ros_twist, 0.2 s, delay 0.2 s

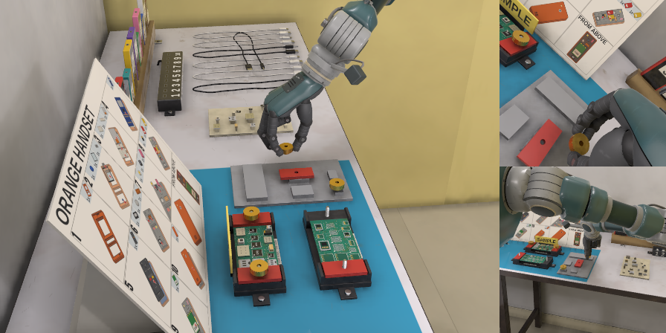R 488 -189 57, 1 0 -100, 99 16 1, 19, tips 15 30 124, 23 63 125, 6 64 125, -10 41 57, -22 41 52. Base. Camera 631 740 616, -7 -84 -54, -100 9 -2

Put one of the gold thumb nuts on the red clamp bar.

twist: {linear: {x: -0.023, y: 0.238, z: 0.004}, angular: {x: -0.01, y: -0.02, z: 1.51}}
gripper: {position: 0.003}
thumb: {thumb_x: 0.000, thumb_y: 0.000, thumb_z: 0.000}
index: {index_x: 0.000, index_y: 0.000, index_z: 0.000}
middle: {middle_x: 0.000, middle_y: 0.000, middle_z: 0.000}
ring: {ring_x: 0.000, ring_y: 0.000, ring_z: 0.000}
little: {little_x: 0.000, little_y: 0.000, little_z: 0.000}
cmd_vel: {linear: {x: 0.000, y: 0.000}, angular: {z: 0.00}}
